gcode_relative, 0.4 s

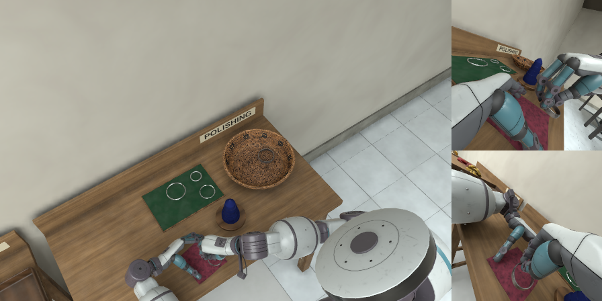R 542 132 72, 23 13 -97, 83 49 26, 0, tips 22 50 153, 31 64 154, 7 65 154. L 573 150 21, -59 -61 -54, -67 73 -10, 119, tips 22 14 152, 30 -130 154, 6 -130 155. Base. Camera -5 421 1619, 46 -34 -82, -63 -78 -4

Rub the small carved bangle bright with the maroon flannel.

T1 G91 G1 X8.8 Y8.1 Z-19.9 A-4.0 B7.0 C-0.1 S0.0
T2 G91 G1 X0.7 Y0.4 Z-2.0
